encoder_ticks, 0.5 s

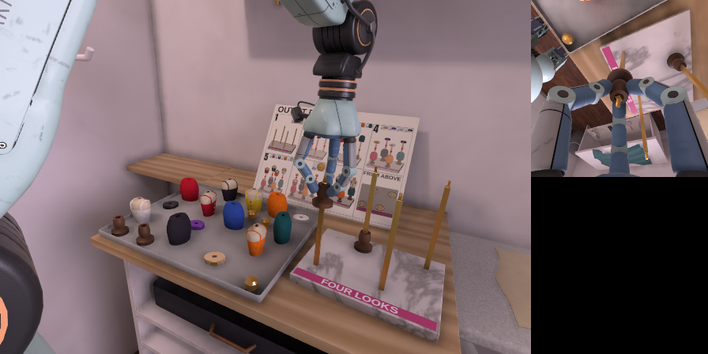R joints 39 16 99 2 65 36, 353 -290 187, -7 3 -100, 24 -97 -4, 20, tips 0 -18 146, 16 9 146, -15 8 146. Torso joints 303. Base. Camera -143 -244 385, 93 11 -36, 13 -99 3
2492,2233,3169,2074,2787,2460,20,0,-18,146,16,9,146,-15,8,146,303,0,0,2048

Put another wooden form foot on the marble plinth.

2444,2428,2997,1993,2991,2532,4,0,-11,142,6,2,141,-5,2,142,303,0,0,2048
